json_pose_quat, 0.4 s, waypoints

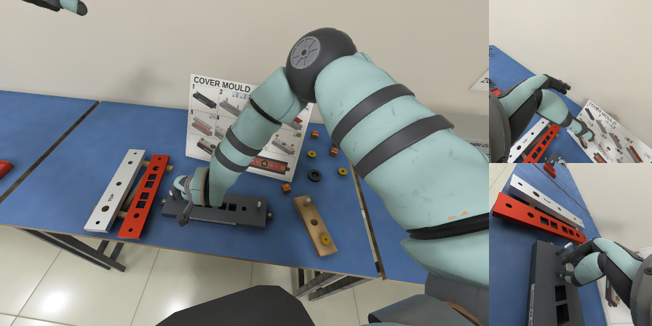R 451 45 55, 7 6 -100, 86 50 9, 9, tips 12 28 104, 20 49 105, 4 51 104. L 459 99 511, 41 -75 -52, -86 -51 7, 81, tips 13 10 103, 18 -89 104, 3 -89 105. Base. Head -16 45. Camera 124 -21 579, 60 -19 -77, -27 -96 3
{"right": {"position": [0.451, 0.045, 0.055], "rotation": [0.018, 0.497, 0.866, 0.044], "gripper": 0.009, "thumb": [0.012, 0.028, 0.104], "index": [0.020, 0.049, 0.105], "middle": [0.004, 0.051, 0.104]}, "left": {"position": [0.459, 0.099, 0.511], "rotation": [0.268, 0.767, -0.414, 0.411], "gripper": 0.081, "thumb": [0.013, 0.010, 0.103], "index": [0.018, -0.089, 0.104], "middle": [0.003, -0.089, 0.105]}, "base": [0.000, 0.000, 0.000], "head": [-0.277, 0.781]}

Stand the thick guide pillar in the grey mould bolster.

{"right": {"position": [0.453, 0.046, 0.040], "rotation": [0.016, 0.498, 0.866, 0.040], "gripper": 0.000, "thumb": [0.015, 0.050, 0.095], "index": [0.018, 0.038, 0.101], "middle": [0.004, 0.041, 0.100]}, "left": {"position": [0.461, 0.099, 0.510], "rotation": [0.268, 0.767, -0.415, 0.410]}}
